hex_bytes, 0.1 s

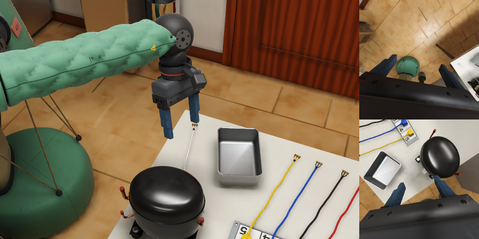R -2 689 644, 9 95 -31, -69 -16 -71, 75. L 49 568 1252, 0 100 0, 24 0 -97, 110. Camera 913, -1 72 69, 100 1 0

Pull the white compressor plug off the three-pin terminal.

7EC7E98137BB82B8DB5AC800800800800800800000
